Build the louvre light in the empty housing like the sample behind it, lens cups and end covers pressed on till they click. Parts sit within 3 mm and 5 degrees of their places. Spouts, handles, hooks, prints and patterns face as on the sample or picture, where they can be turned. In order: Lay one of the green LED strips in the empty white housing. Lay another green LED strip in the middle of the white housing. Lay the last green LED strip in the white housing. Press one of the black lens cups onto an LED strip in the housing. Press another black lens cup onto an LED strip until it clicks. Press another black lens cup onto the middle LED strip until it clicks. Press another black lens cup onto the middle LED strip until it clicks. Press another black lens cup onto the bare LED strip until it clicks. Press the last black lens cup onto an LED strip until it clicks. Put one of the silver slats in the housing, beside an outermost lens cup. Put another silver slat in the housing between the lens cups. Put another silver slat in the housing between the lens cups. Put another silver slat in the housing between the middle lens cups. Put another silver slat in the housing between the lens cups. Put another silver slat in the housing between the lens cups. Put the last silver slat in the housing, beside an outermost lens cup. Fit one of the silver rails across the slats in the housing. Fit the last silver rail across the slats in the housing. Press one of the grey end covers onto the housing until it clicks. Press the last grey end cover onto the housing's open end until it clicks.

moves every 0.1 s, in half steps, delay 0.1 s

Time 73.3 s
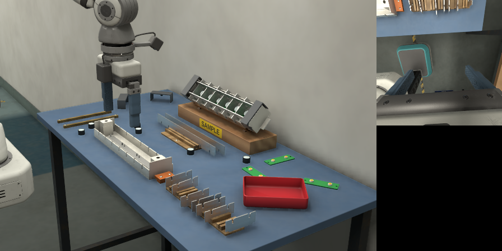C521 R464601516499600500557500418110e384508551

hold
R500494500
R500480500e500482500
R500464500e500464500
R500454500e500454500
R500454500e500456500
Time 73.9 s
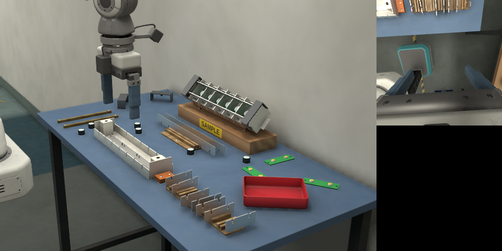C521 R464595516499600500557500418110e384505551

R500460500e500458500
R500474500e502468499
hold
hold
hold
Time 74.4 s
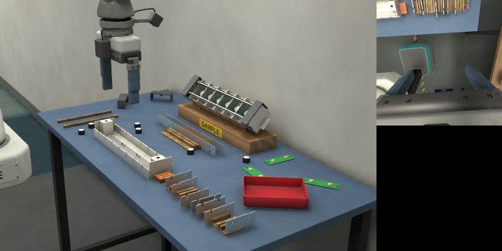C521 R464588516499600500557500418110e384496551

hold
hold
B502500499
B508500493
B518500485
B528499474
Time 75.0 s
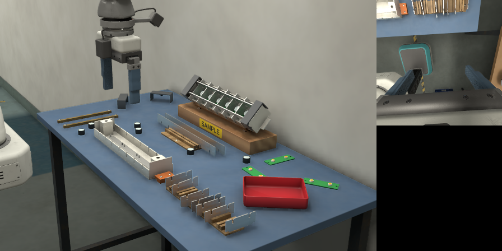C521 R464588517499600500557500418110e386496552

R504502501 B537499464
B543499457
B548498451
B549498447
B548498446
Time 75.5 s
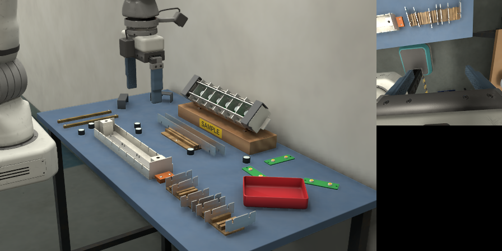C521 R478588518499600500550500413110e402496559

B544497448
B539496453
B530496462
B520495475
B510494488
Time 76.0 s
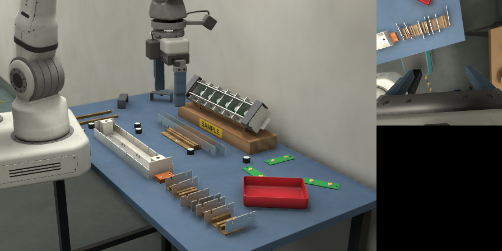C521 R491588514499600500537500407110e421496565

hold
R500500500
hold
hold
hold
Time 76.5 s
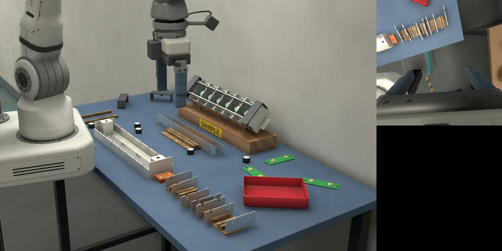C521 R491588513499600500535500406110e423496566

hold
R514508508500500500460 B500500500
R530520519500502500460
R551534532500510500460
R569544542500514500460
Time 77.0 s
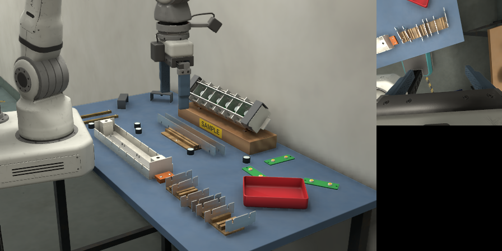C521 R493590515499600500535500406105e424496565

R582550548500518500460
R583554550500518500464
R582554552501520498500
R582554552501520498500
R585554551501520498500
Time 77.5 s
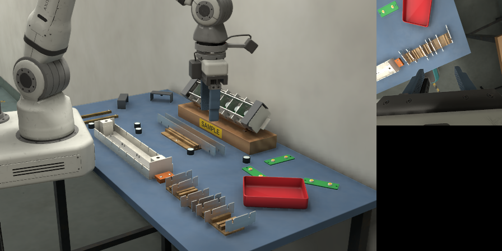C521 R514603527499600500520500402060e440501563

R585554551502518499500
R582554552502518499500
R582554552501520498500
R584554553501520498500
R584554553500518500500
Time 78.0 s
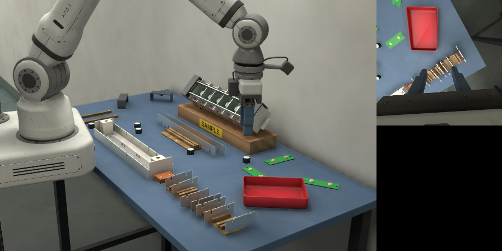C521 R536618541499600500502500400051e460512563

R583554550500518500500
R583554550501518498500
R583554550501520498500
R583554550501520498500
R582554552501518498500
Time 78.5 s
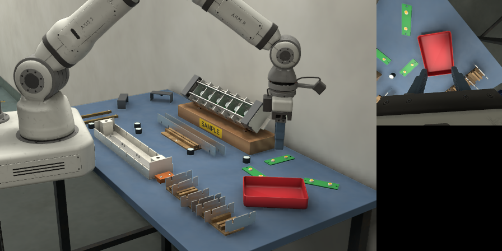C521 R558633555499600500484500401051e479528567

R582554552501518498500
R583554550501520498500
R581556550500520500500
R574560545500518500500
R565562541501516498500
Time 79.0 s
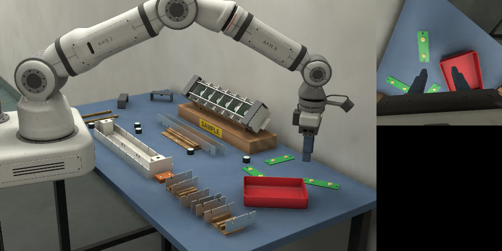C521 R580647568499600500467500406051e495552574

R542556525501510498500
R523542513501504498500
R510522503
hold
hold
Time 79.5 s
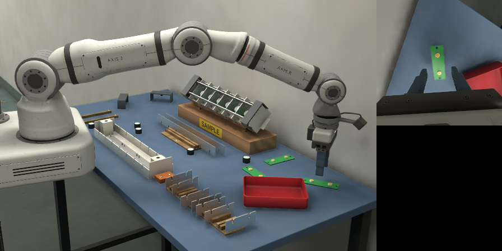C521 R591660575500600500459500409051e502572577

hold
hold
R500514500
R501528502
R501540502
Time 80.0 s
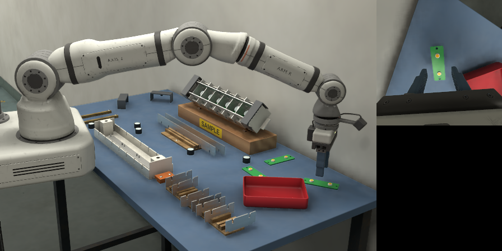C521 R591661575500600500459500409051e502572577

R502540501
R500532500
R500522500
R500510500
hold
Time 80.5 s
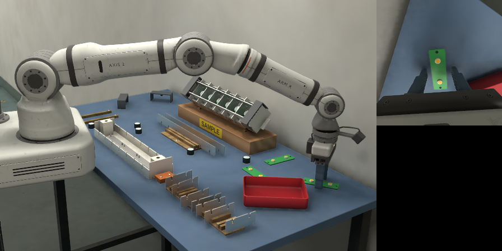C521 R591670575500600500459500409051e504579577

hold
R500500500500500500460
R500500500500500500460
R500500500500500500460
R500500500500500500460
R500500500500500500463
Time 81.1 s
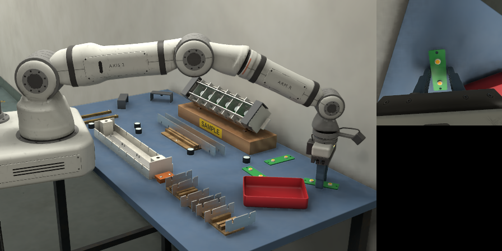C521 R591670575500600500459500409033e504579577

hold
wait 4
R500490500
R500478500
R498464499
R498456499
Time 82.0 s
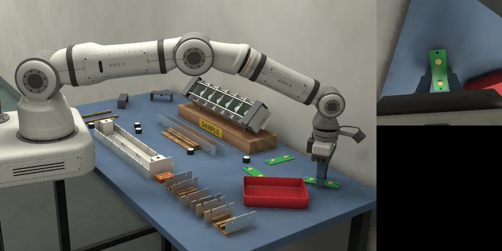C521 R591668575500600500459500409031e504578577

R500446500
R500440500
R498448499
R500462500
R500482500
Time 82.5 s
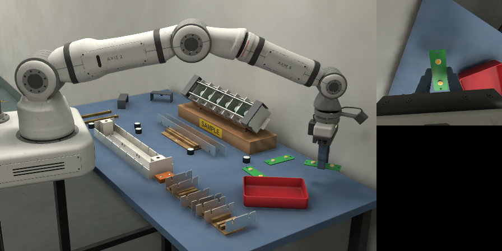C521 R591655575500600500459500409031e502569577

hold
hold
B499500500
B491500500
B477500500
